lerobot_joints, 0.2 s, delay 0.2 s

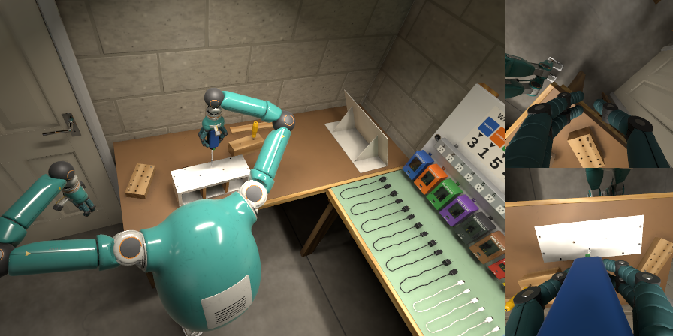R joints 134 81 -73 113 126 -106 -13, 372 -213 312, 1 0 -100, 17 99 0, 35, tips 0 -26 145, 12 25 147, -12 27 146. L joints 141 106 -106 127 -69 90 79, 358 337 177, 1 0 -100, 84 54 1, 14, tips 0 16 146, 12 -15 147, -12 -15 147. Torso joints 432. Base. Camera -427 189 1234, 50 -40 -77, -50 -86 12
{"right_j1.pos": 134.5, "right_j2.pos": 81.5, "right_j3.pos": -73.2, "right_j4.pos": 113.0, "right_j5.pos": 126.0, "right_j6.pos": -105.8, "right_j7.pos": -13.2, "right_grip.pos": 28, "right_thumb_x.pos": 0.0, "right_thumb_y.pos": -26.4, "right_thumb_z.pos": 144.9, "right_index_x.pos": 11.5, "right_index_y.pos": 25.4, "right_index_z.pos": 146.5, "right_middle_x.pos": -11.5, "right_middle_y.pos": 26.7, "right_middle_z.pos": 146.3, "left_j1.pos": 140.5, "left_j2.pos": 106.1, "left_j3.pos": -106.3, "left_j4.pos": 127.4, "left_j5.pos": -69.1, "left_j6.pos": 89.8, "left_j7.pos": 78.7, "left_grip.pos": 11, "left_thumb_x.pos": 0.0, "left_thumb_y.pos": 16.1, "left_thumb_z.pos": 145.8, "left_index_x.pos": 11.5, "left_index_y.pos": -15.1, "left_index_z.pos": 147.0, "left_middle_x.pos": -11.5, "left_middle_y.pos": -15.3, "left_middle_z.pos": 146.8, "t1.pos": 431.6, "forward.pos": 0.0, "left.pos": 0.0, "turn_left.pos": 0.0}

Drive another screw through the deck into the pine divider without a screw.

{"right_j1.pos": 132.9, "right_j2.pos": 89.6, "right_j3.pos": -71.6, "right_j4.pos": 118.1, "right_j5.pos": 127.3, "right_j6.pos": -107.3, "right_j7.pos": -15.8, "right_grip.pos": 16, "right_thumb_x.pos": 0.0, "right_thumb_y.pos": 8.6, "right_thumb_z.pos": 127.5, "right_index_x.pos": 11.5, "right_index_y.pos": -2.6, "right_index_z.pos": 135.2, "right_middle_x.pos": -11.5, "right_middle_y.pos": -3.3, "right_middle_z.pos": 134.3, "left_j1.pos": 140.5, "left_j2.pos": 106.1, "left_j3.pos": -106.4, "left_j4.pos": 127.4, "left_j5.pos": -69.2, "left_j6.pos": 89.8, "left_j7.pos": 78.7, "left_grip.pos": 11, "left_thumb_x.pos": 0.0, "left_thumb_y.pos": 16.0, "left_thumb_z.pos": 145.9, "left_index_x.pos": 11.5, "left_index_y.pos": -15.1, "left_index_z.pos": 147.1, "left_middle_x.pos": -11.5, "left_middle_y.pos": -14.8, "left_middle_z.pos": 146.3, "t1.pos": 431.7, "forward.pos": 0.1, "left.pos": 0.0, "turn_left.pos": 0.0}
